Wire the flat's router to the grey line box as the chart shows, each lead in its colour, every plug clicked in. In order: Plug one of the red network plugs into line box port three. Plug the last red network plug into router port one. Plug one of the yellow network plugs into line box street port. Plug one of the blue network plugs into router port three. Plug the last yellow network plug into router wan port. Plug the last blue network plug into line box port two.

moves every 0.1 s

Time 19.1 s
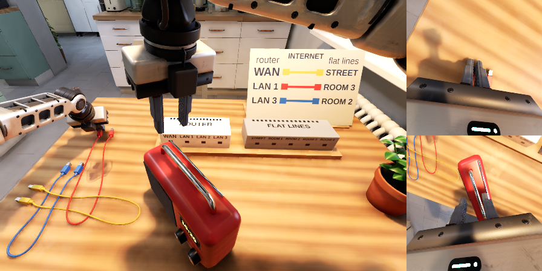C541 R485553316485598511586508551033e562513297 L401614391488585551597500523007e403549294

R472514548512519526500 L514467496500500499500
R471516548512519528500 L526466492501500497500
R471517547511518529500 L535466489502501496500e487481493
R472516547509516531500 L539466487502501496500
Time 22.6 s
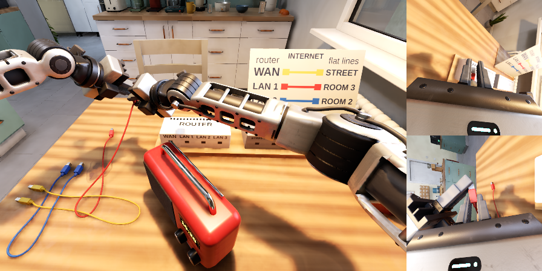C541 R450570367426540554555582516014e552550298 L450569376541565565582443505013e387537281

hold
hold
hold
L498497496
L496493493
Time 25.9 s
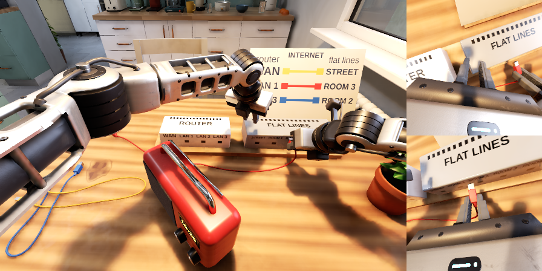C541 R569601350492579561599511500014e619540265 L539589369528588538583498444022e462536307

R544514493498502491500e509495485 L519520501
R537513495498501492500e506497489 L507520501500501500500
R524512503499501495500e501500498 L500518501
R514512508499501497500e497503505 L499514500
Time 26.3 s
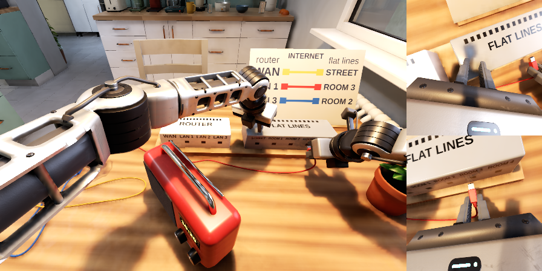C541 R582607349500581559600501498014e622540260 L542597369528588538582498443022e470541305

R506506507 L500508500
hold
hold
R500501501
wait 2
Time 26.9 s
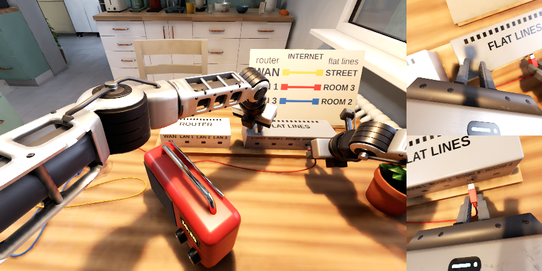C541 R584608351502581559600500497014e621541262 L542597370528587539582499443022e470542305

R500501501
R500502502
hold
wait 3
R501500502
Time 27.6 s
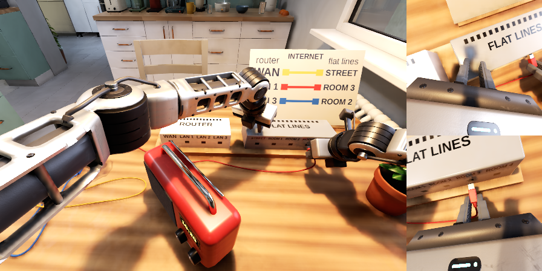C541 R584609351501581559600500497014e621541262 L542597370528587539582499443022e470542305

R501500504
R501500505
R501501505
R500501506
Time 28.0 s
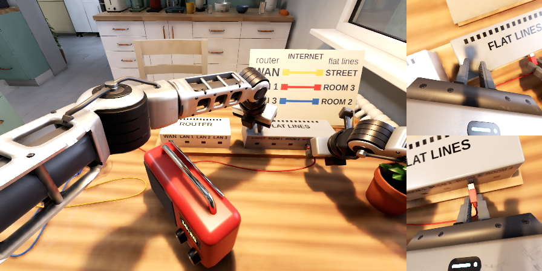C541 R584608353502581559600500498014e621541263 L542597370528587539582499443022e470542305

R500501507
R501501507
R501501507
R501501508
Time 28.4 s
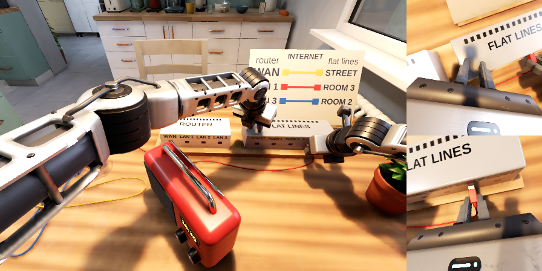C541 R584609355501581559600500498014e620541265 L542597370528587539582499443022e470542305

R501501508
R501501509
R501501510
hold
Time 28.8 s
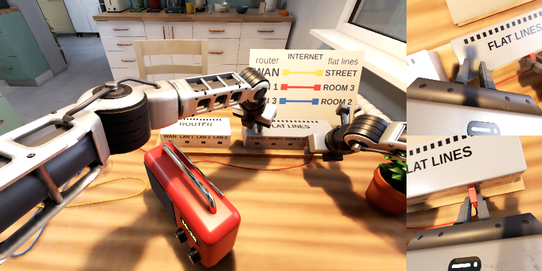C541 R584608356501581558600500497014e619541266 L542597370528587540582499443022e470542305

hold
R500501504
R500501502
hold
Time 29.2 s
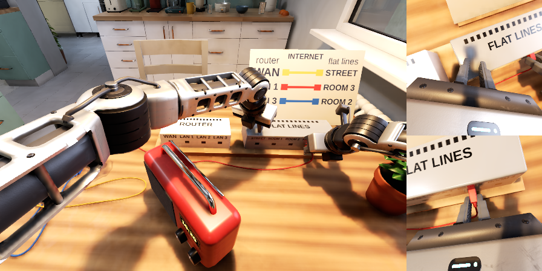C541 R584608356502581559600500497014e619541266 L542597370528587539582499443022e470542305

R500501501
hold
hold
R500501501500500500513 L500503500
R500499501 L499497500499499500510
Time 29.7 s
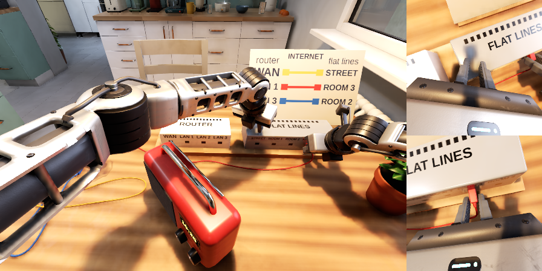C541 R584609356502581559600500497027e619541265 L542597369528588539582499443022e470542305

R499489496 L497484500498497500500
R496478493499501500507 L490472501497493499500
R485477499497503500500 L473478502493482499500
R472481508495504500500 L457491504489470500500
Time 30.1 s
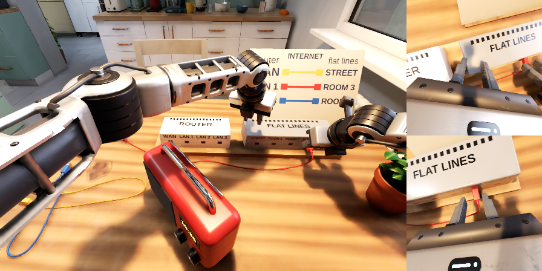C541 R581601355503582557600500495034e619539266 L537589370523590538589496455032e465537307

R464484515493505501500 L450498505489464500500
R461484518493506501500 L449499504490462501500e481492504
R459485518492506500500 L449499504492462501500e483493504
R459485519492506500500 L449499504493462502500e484495503
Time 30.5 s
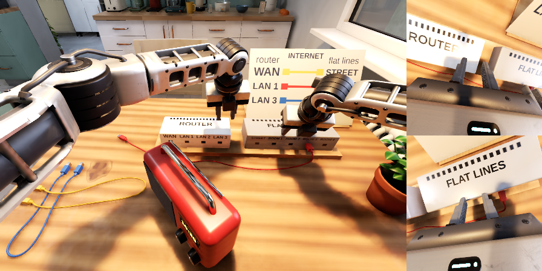C541 R565594362506588548599500487034e607536281 L514588371503595531599493511032e457534308

R459485518493506500500e477493519 L448500504495461502500e485495502
R461485517494506500500 L448500504497461503500
R466487516493505499500 L447501504499465504500
R471489513495504499500 L444503505501469504500
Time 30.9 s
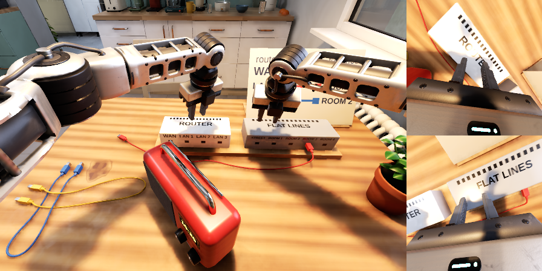C541 R548587369510592537598498479034e588532293 L491588373484596523578498563032e450532309

R480493509497503500500 L444508504501476504500
R487495506498502500500 L446510505501483503500e472503500
R494498503 L448513506501491502500e468502498
L449515505500496501500
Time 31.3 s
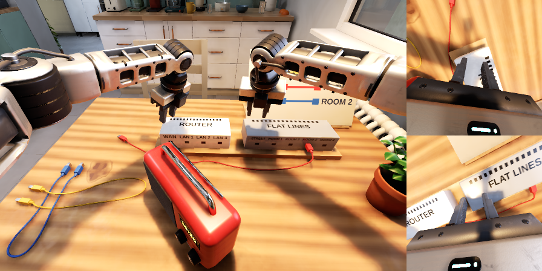C541 R541585372512593534597497475034e579532296 L467593375474595519558500582032e437534309

L449517505
L449517506
R500500501 L449517506
L450516505e475506492
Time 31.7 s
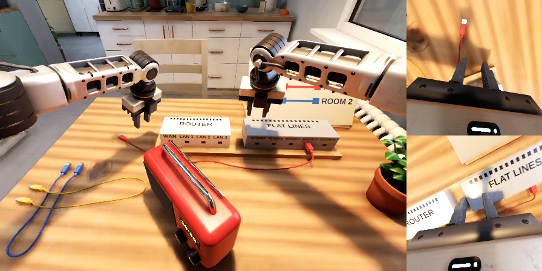C541 R541585372512593534597497475034e579532296 L445600377473595518557500582032e423538306

R500500500 L455514505e481504494
L462513504e485503493
L472510503e489504494
L481506502
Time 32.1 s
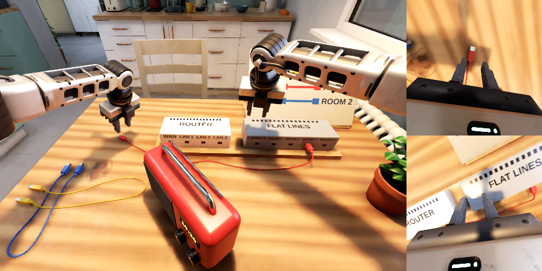C541 R541585372512593534597497476034e579532296 L428605379474595518557500582032e417540303

L491503502
L497500501
hold
hold
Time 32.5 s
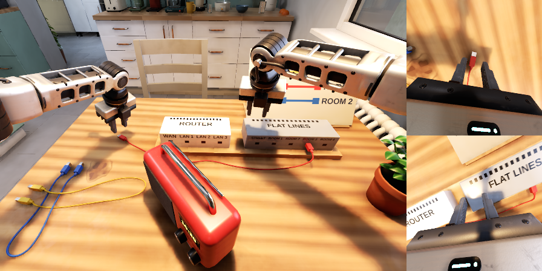C541 R541585372512593534597497476034e579531296 L425606379473595518557500582032e416540303

hold
hold
R500500499
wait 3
L500508500
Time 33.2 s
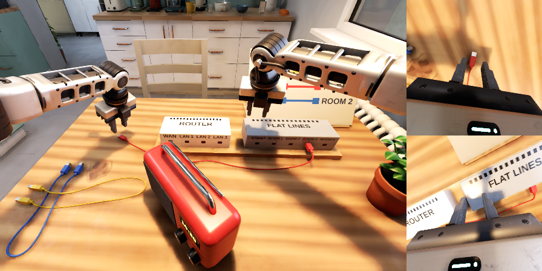C541 R541585372512593534597497476034e580531296 L425606379473595518557500582032e416540303

L501516499501500501500
L501520499
L501519499
L501517499
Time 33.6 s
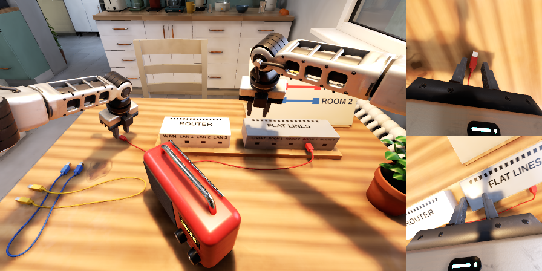C541 R541585372512593534597497476034e580531296 L426614379473594519557500582032e417544303

L500514499501500501500
L500508499
hold
hold
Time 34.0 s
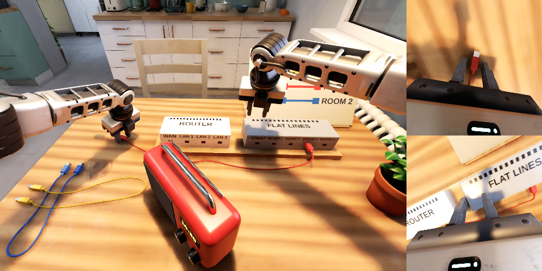C541 R541585372512593534597497476034e579531296 L426617378472594520557500582032e418546303

L500500500500500500468
hold
hold
hold
L500498500
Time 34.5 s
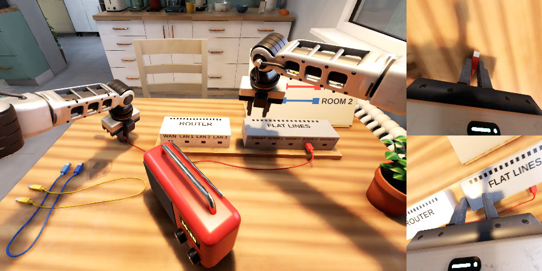C541 R541585372512593534597497476034e579531296 L426617378472594520557500582014e418546303

L500486499
L501475497500502500500
L503477485501508501500
L505486472502514502500e464485483
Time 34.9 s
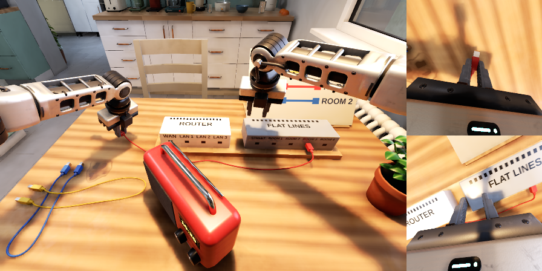C541 R541585372512593534597497476034e579531296 L427609376472594522561500579014e411541300

L506500466503516503500e465490480
L507511467503516503500
R500500500 L505520478501511502500
L502523491
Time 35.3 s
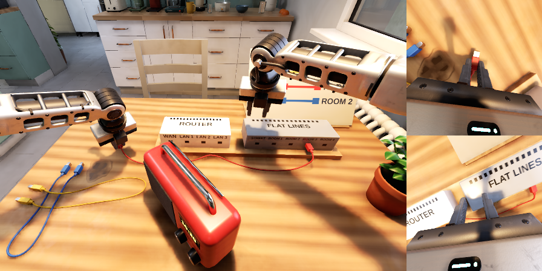C541 R541585372512593534597497476034e580531296 L429613363474591532577500564014e400540293

L501516498
L500506500
hold
hold
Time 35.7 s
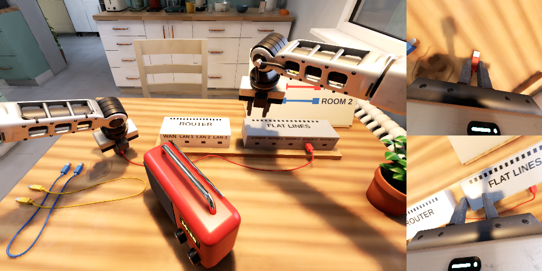C541 R541585372512593534597497476034e580531296 L429617362474591531577500564014e400542293

L500500500500500500513
hold
hold
hold
L500499500
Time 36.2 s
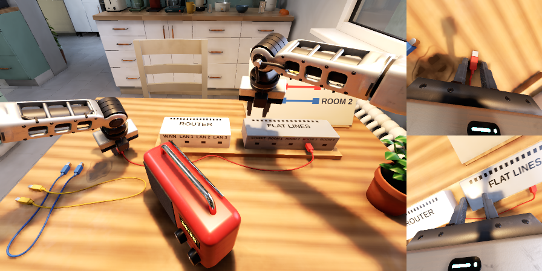C541 R541585372512593534597497476034e580531296 L429617362474591531577500564027e400542293

L501492498
L502483496499500500505
L502481497494500495500
L500484499488500490500
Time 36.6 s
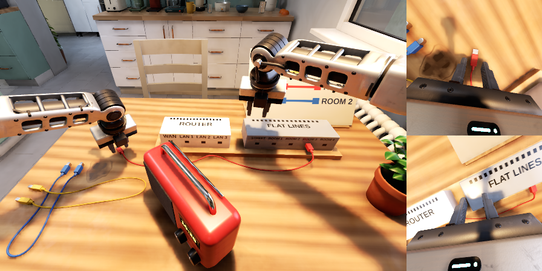C541 R541585372512593534597497476034e579531296 L430611361477593528577500564032e399540292

L499490502484500487500
L499494503483500486500
L500496503486501488500
L500497502490501491500
